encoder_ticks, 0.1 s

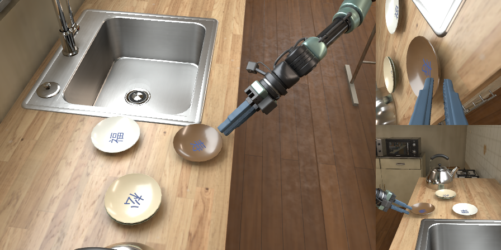R joints -152 65 130 131 -72 -33 -55, 316 167 32, 78 -15 -61, -60 12 -79, 13. Torso joints 683. Camera 749 597 704, -40 -54 -74, -80 59 0
322,2786,3526,3543,1229,1672,1421,13,683

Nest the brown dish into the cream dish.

336,2762,3528,3531,1262,1667,1398,13,683
